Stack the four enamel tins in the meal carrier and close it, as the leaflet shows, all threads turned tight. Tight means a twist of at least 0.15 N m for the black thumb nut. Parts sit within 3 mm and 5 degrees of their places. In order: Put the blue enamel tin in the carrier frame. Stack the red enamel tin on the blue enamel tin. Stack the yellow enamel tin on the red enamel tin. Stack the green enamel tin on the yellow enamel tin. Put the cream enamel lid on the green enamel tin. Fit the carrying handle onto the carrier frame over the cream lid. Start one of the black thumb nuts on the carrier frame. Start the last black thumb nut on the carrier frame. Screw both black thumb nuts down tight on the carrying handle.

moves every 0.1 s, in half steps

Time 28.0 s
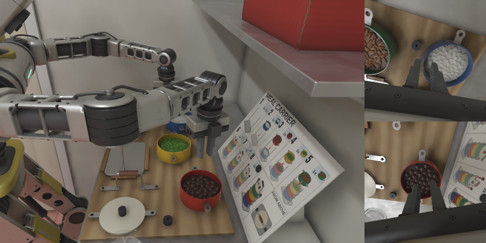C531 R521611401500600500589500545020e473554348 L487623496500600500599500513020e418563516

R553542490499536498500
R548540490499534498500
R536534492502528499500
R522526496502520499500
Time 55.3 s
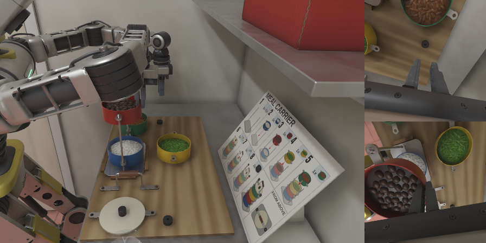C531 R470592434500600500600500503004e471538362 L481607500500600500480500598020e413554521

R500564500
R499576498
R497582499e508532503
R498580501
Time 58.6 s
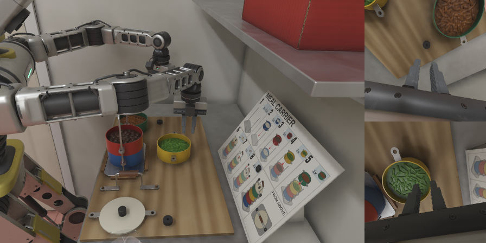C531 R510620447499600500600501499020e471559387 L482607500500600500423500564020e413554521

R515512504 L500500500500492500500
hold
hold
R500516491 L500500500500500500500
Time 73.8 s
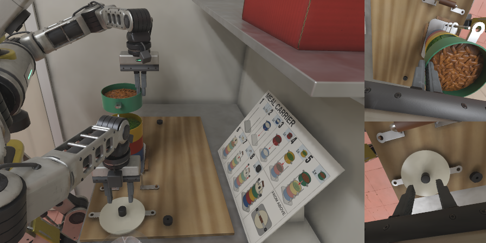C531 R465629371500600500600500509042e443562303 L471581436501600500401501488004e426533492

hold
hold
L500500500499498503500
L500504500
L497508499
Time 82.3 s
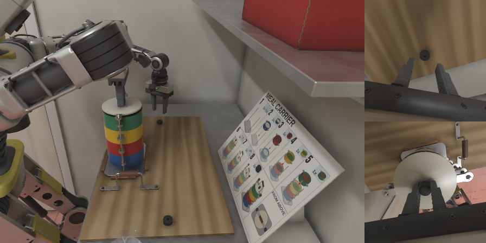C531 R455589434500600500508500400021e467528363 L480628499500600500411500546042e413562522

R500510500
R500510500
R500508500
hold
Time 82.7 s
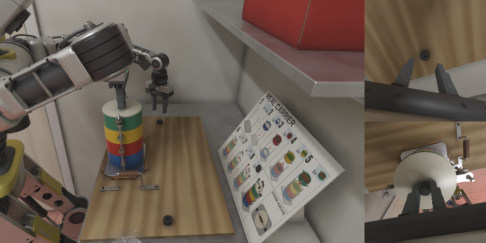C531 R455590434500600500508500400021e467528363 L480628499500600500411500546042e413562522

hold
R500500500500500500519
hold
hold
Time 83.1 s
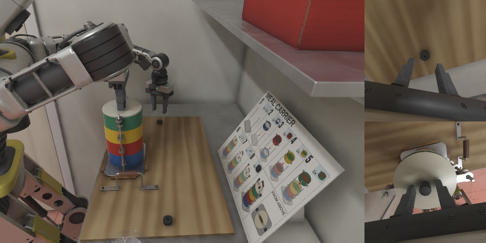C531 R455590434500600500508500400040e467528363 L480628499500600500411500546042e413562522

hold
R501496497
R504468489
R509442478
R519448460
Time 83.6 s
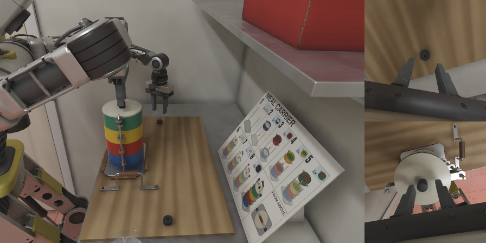C531 R456584431500600500509500400040e466526360 L480628499500600500411500546042e413562522

R528470442500500500497
R532492429
R533508424
R533524424
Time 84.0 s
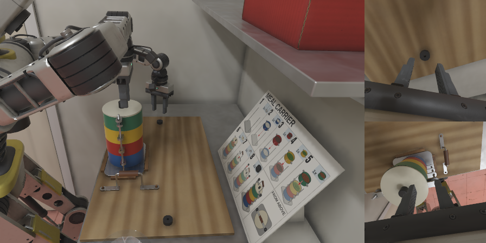C531 R462581417500600500509500400037e464529345 L480628499500600500411500546042e413562522

R533538424
R532556427e489540430
R529570435e488542437
R521584452e493542457
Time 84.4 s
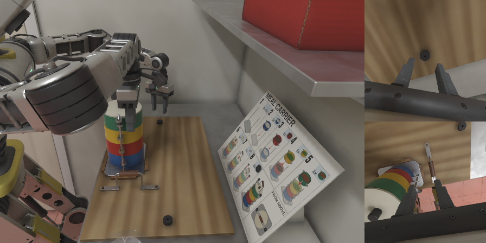C531 R469592402500600500509500400037e462537330 L480628499500600500411500546042e413561522

R515590471
R506590486
R502586495500500500500
R500576500
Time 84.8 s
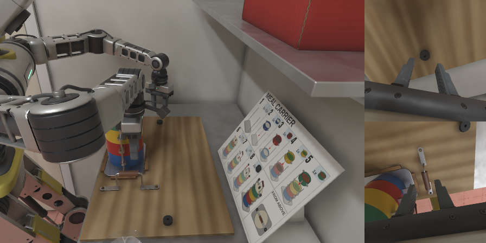C531 R471609398500600500509500400037e463546327 L480628499500600500411500546042e413562522

R498562501
R498536501
hold
hold
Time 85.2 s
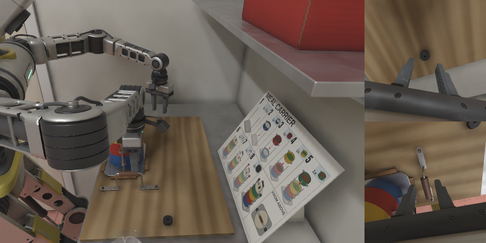C531 R471620398500600500509500400037e464550328 L480628499500600500411500546042e413562522

hold
hold
R494514501
R487530502
R487538500e505508506
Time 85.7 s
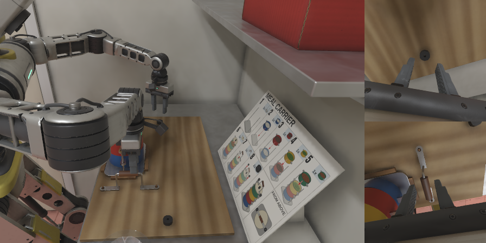C531 R469623398500600500508500400037e465551328 L480628499500600500411500546042e413562522

R493538499
R497534499
R498528501
R498516501
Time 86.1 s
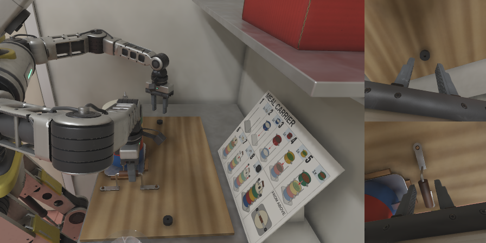C531 R468630398500600500508500400037e466553329 L480628499500600500411500546042e413561522

R500506500
hold
R500500500500500500463
hold
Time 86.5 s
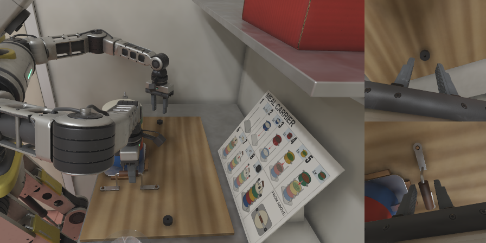C531 R468631398500600500508500400035e466553330 L480628499500600500411500546042e413561522

hold
hold
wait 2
R500474500
R502446499
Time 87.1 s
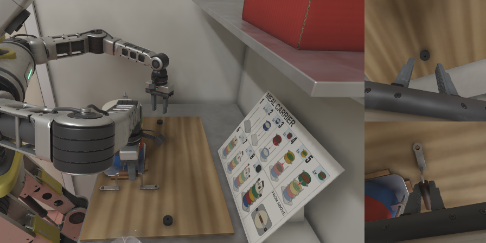C531 R468631398500600500508500400017e466553329 L480628499500600500411500546042e413561522

R502424499500496500500
R500416500500492500500
R500410500500482500500e486462489
R500410500500470500500e487462495
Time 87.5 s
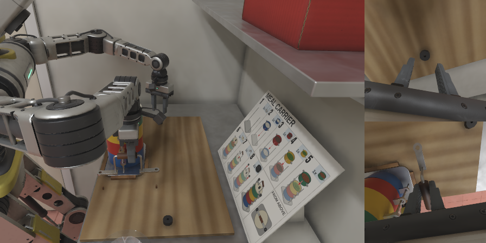C531 R468614398500600500513500401017e463546326 L480628499500600500411500546042e413561522

R501410502498464501500e489466496
R501410502498462501500e490466503
R499410507500460500500
R494412516500460500500
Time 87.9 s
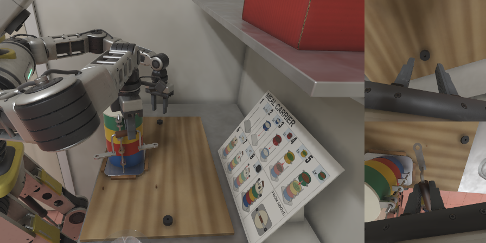C531 R468592398500600500542500409017e460539327 L480628499500600500411500546042e413561522

R487416528500460500500
R482420542500460500500
R480426547500460500500
R480436550498462501500
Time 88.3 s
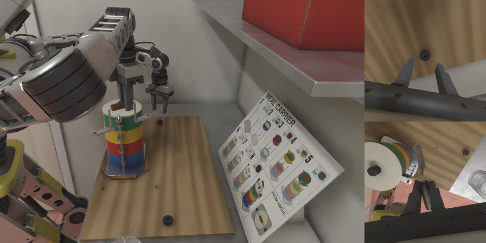C531 R465575406500600500568500426017e462531335 L480628499500600500411500546042e413561522

R479454552500462500500
R477472553500460500500
R479484552500460500500e506482550
R479492552501462502500
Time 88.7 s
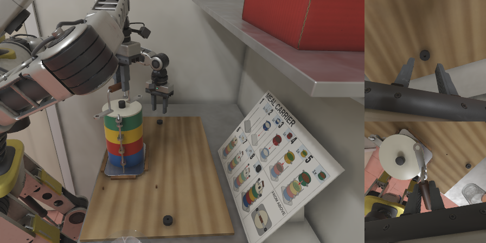C531 R461568416500600500584500446017e464526347 L480628499500600500411500546042e413561522

R479498552501462502500
R478502551500460500500
R478502551502460499500
R478504551502460499500
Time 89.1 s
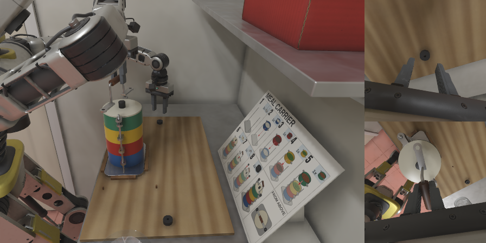C531 R455567429500600500597500476017e465525358 L480628499500600500411500546042e413561522

R480506550500460500500
R482506546500462500500
R485506534500470500500
R490504520500478500500
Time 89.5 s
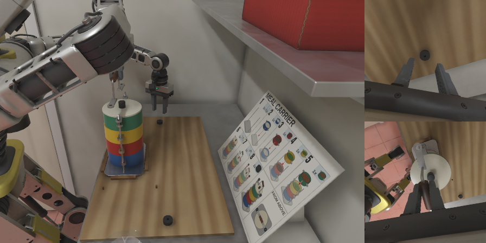C531 R451569438500600500600500503017e466526368 L480628499500600500411500546042e413561522

R495502509
hold
hold
R502500499
R504502498
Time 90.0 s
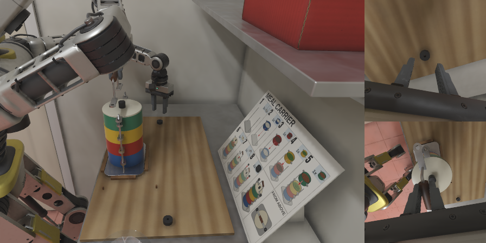C531 R451569439500600500600500508017e466527370 L480628499500600500411500546042e413561522

R507504497
R509504496
R509504496
R509504496
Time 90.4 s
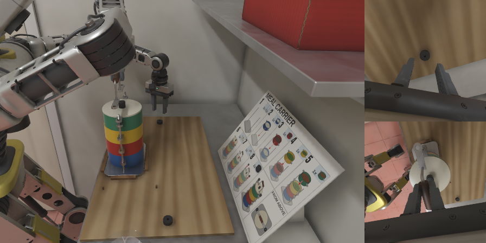C531 R452570439500600500600500508017e467527369 L480628499500600500411500546042e413561522

R508506494
R506506495
R507506497
R507506497
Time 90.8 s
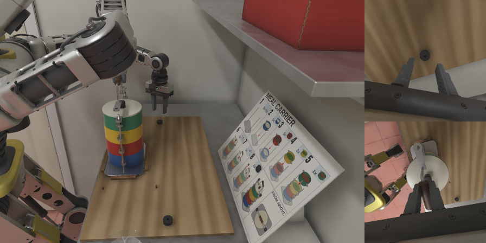C531 R454571437500600500600500508017e467528367 L480628499500600500411500546042e413561522

R505508497
R502510499
R502510499
R500510500
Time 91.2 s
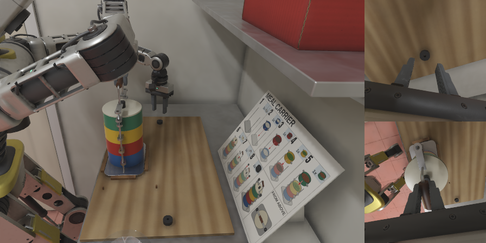C531 R455573437500600500600500508017e468529367 L480628499500600500411500546042e413561522

R500510500
R500510500
R500510500
hold
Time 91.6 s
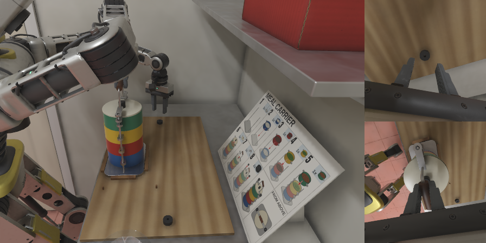C531 R455576437500600500600500508017e468530367 L480628499500600500411500546042e413561522

R500502500
hold
hold
R500504500 L500520500
R500510500e498498496 L500540500
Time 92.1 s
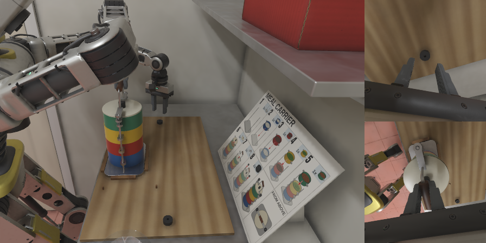C531 R455576437500600500600500508017e468531367 L480628499500600500411500546042e413562522

R500514500 L500554500
R500512500 L503554501
R500508500 L501548502e505516493
L500536500
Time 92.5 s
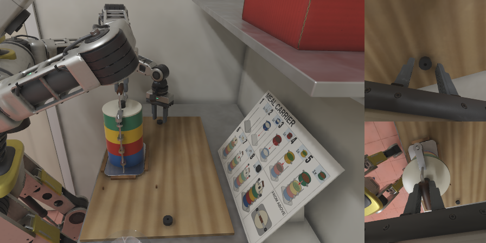C531 R455579437500600500600500508017e468531366 L480640499499600500411500546042e414567521

R500502500500500500500 L500518500
L500506500
hold
L500500500502500499460
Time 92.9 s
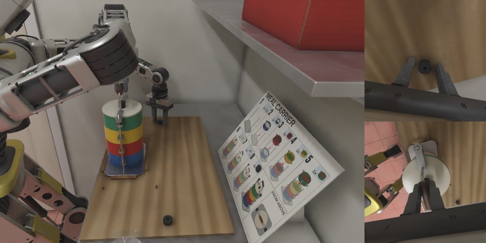C531 R455579437500600500600500508017e468531366 L480643499500600500411500546042e414568520

L500500500502500499460
L500500500500500500471
hold
hold
hold
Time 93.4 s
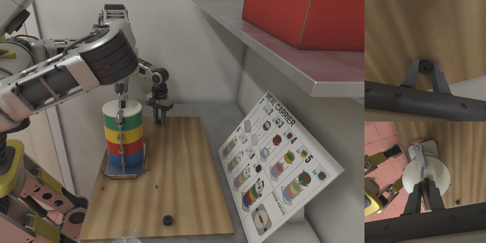C531 R455579437500600500600500508017e468531366 L480643499500600500411500546025e414568520

R500502500500500500519
hold
hold
hold
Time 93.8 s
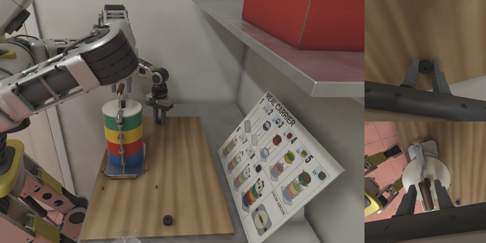C531 R455579437500600500600500508036e468531366 L480643499500600500411500546025e414568520

R502482495 L498488496500502500500
R509450487 L495468489500506500500
R517440472 L489448477500512500500
R526458452 L481436465500518500500
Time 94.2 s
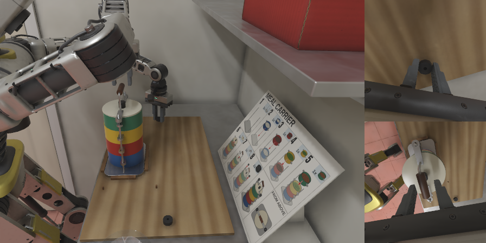C531 R457571434500600500600500508036e467528363 L479637496500600500414500550025e413565521

R537482438500500500503 L476428454500520500500
R540502432 L474422446500520500500
R540520432 L472418447498520501500e495458503
R542538431 L472416447498520501500e500452496
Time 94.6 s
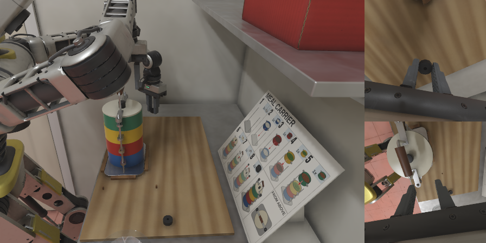C531 R465570420500600501600500508039e467532350 L473620486501600500422500563025e411557523

R542554431498500501503 L471416445501520502500
R542564431 L471416445501520502500
R540570432 L472416447500520500500
R540574432499498498500e483542433 L472418447498522501500
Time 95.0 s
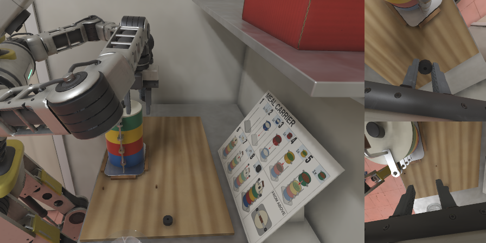C531 R474583405499600500600501508042e466542335 L467602474501600500432500574025e412548521

R540576432e478540435 L471422445499522503500
R541578429e475542439 L471426445501520502500
R541578429e473542444 L472434447500520500500
R540578432 L474444450500520500500
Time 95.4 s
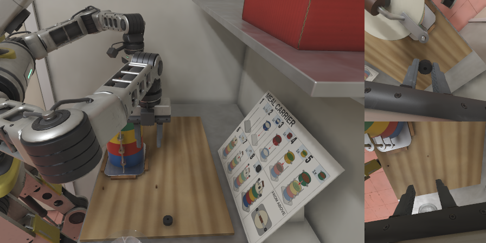C531 R482598392500600500600500509042e461551322 L462588464500600500443500582025e413539516

R540578432500500500500 L478466459500518500500
R542576431 L486488471500514500500
R541572434 L492502484498508501500
R539568437 L497504495498504501500
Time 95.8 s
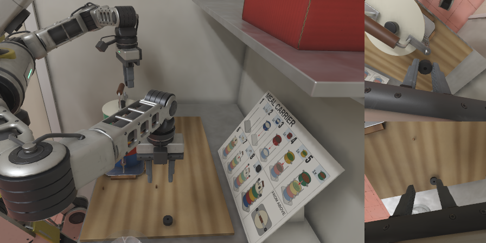C531 R491617375500600500600500509042e455558313 L457582456500600500454500589025e415537514

R532562447
R522552463
R511536481
R504516494
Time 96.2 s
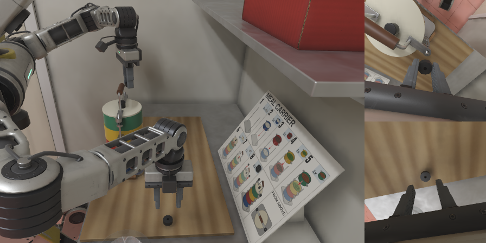C531 R496628367500600500600500509042e452562311 L457582456500600500455500589025e415537514

hold
hold
L497502499
L495504498
R500500500 L493504495
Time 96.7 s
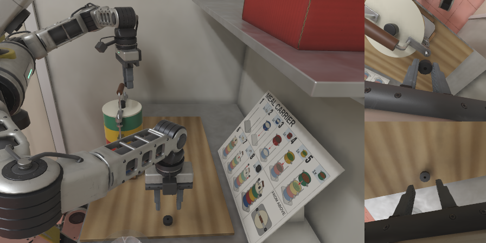C531 R496628367500600500600500509042e452562311 L457583456500600500454500589025e415538514

L491504495
L491504495
L491504495
L491506495
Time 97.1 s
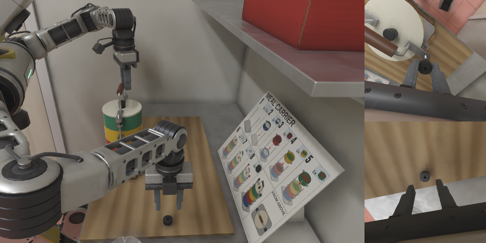C531 R496628367500600500600500509042e452562311 L455583455500600500454500589025e415538514

L492506497
L495508498
L497510499
L499510498
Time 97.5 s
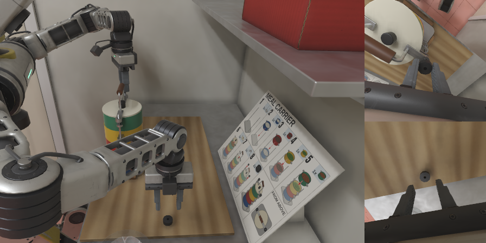C531 R496628367500600500600500509042e452562311 L454585454500600500454500589025e415538515

L500510500
L500512500
L500512500
L500508500
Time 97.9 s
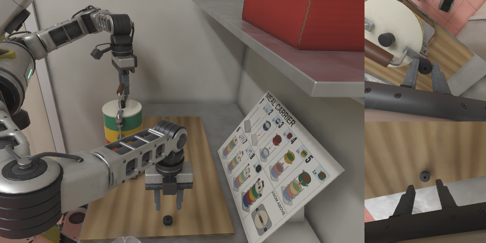C531 R496628367500600500600500509042e452562311 L454588454500600500454500589025e415540515

hold
hold
R500520500
R500540500
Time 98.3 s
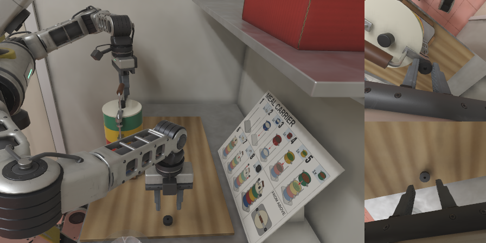C531 R496630367500600500600500509042e452562311 L454588454500600500454500589025e415540515

R498552501
R498552501
R500546500e509506509
R500534500
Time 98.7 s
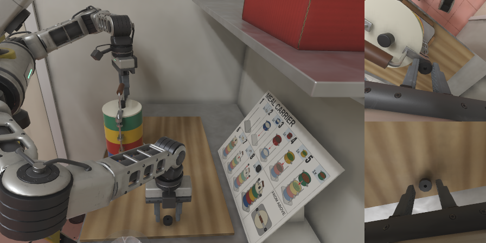C531 R496641367500600500600500509042e454564312 L454588454500600500454500589025e415540515

R500518500
hold
hold
R500500500500498500460
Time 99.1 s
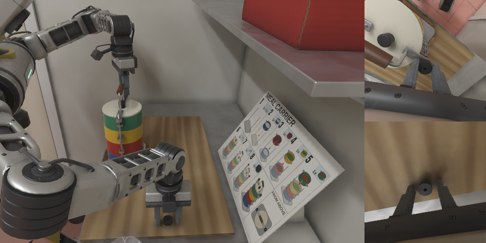C531 R496643367500600500600500509042e454565313 L454588454500600500454500589025e415540515

R500500500500498500460
R500500500500500500469
L500500500
hold
hold
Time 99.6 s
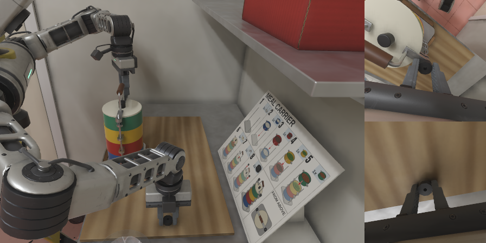C531 R496643367500600500600500509025e454565313 L454588454500600500454500589025e415540515

R493478508500504500500
R484456517500508500500
R472438529500514500500
R460430541500518500500
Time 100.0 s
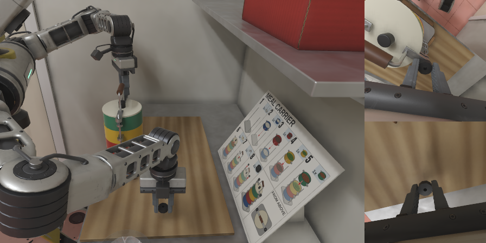C531 R492633371500600500600500502025e454563312 L454588454500600500454500589025e415540515

R453422549500518500500
R450420553500518500500
R448416554501518502500
R446414555501518502500e520464528
